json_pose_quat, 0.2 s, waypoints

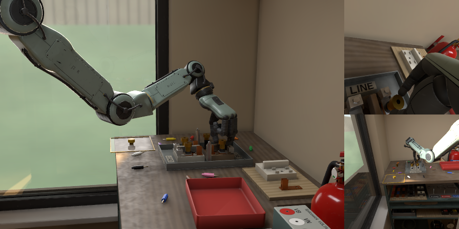R 717 203 79, 0 0 -100, 60 -80 0, 17, tips 19 30 149, 20 79 150, 8 53 89, -13 48 79. Base. Camera 219 -1145 500, 22 95 -22, 97 -23 0
{"arm": {"position": [0.717, 0.203, 0.079], "rotation": [0.001, 0.950, 0.313, -0.003], "gripper": 0.017, "thumb": [0.019, 0.030, 0.149], "index": [0.020, 0.079, 0.150], "middle": [0.008, 0.053, 0.089], "ring": [-0.013, 0.048, 0.079]}, "base": [0.000, 0.000, 0.000]}

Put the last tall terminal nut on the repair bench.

{"arm": {"position": [0.718, 0.205, 0.078], "rotation": [0.005, 0.971, 0.238, -0.005], "gripper": 0.018, "index": [0.019, 0.082, 0.150]}}
